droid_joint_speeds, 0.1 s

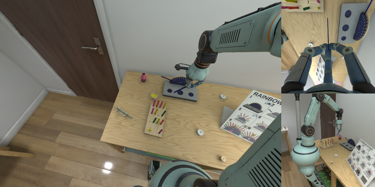R joints -7 14 109 -4 52 42, 446 44 280, 2 -4 -100, 85 -53 4, 1, tips 0 -7 147, 8 5 147, -8 5 147. Torso joints 317. Base. Head 12 57. Camera 37 225 756, 53 11 -84, 21 -98 0

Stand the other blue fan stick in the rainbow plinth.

[0.70, 0.50, -0.31, 0.80, -0.21, -1.19, 1.00, 0.000, 0.000, 0.000, 0.000, 0.000, 0.000, 0.000, 0.000, 0.000, 0.000, 0.000, 0.000, 0.00, 0.00, 0.00]
